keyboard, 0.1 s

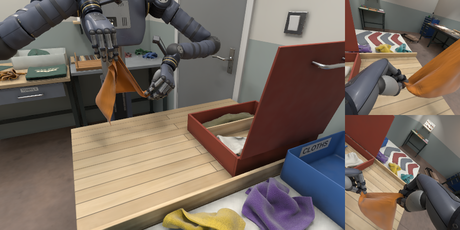R -191 149 688, 11 99 -3, 54 -8 -84, 0, tips 16 42 124, 23 52 126, 5 48 126, -13 47 122, -28 49 109. L -87 291 735, -68 67 -32, -42 1 91, 0, tips 10 -46 122, 22 -51 126, 1 -50 128, -12 -47 122, -28 -49 109. Base. Camera 1304, 0 46 89, 100 -1 0

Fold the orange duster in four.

R> d3 r2 w2 L> a4 f3 s2 k1 j2
